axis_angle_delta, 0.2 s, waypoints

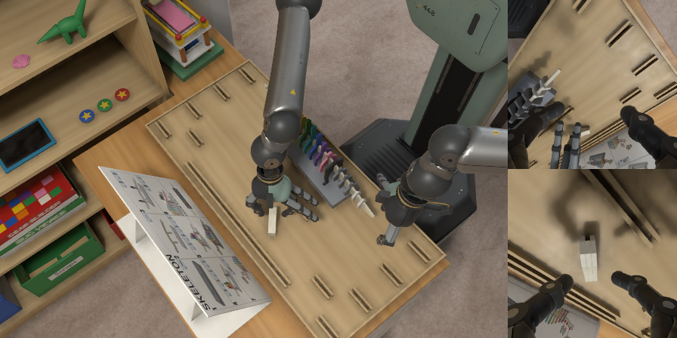R 673 26 76, 10 15 -98, -75 66 3, 40, tips 0 -30 145, 23 102 129, 0 28 146, -23 102 129. L 533 239 202, 11 -13 -98, 76 65 0, 60, tips 0 40 145, 23 -102 129, 0 -38 146, -23 -103 129. Base. Camera 971 438 1258, -25 -40 -88, -79 61 -5

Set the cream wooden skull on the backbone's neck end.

right position: 0.2 0.0 -1.1; rotation: -0.62 0.68 -0.38 1.3; gripper: 3.5; thumb: 0.0 0.4 0.0; index: 0.0 0.0 0.0; middle: 0.0 -0.4 0.0; ring: 0.0 0.0 0.0
left position: 0.0 0.0 0.0; gripper: 6.1; thumb: 0.0 0.1 0.0; index: 0.0 0.0 0.0; middle: 0.0 0.0 0.0; ring: 0.0 0.1 0.0
base: 0.0 0.0 0.0
